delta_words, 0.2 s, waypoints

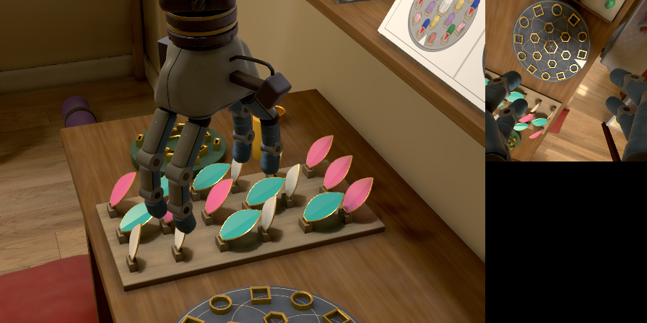R -26 397 609, 5 100 2, -66 5 -75, 99, tips 18 -58 147, 18 57 147, -18 57 147, -18 -57 147. Base. Camera 678, 0 52 85, 100 0 0

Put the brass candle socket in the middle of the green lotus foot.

R right 1 down 10 away 57 ccw 19 tipright 2 close 14t500505500i500489500m500489500r500511500
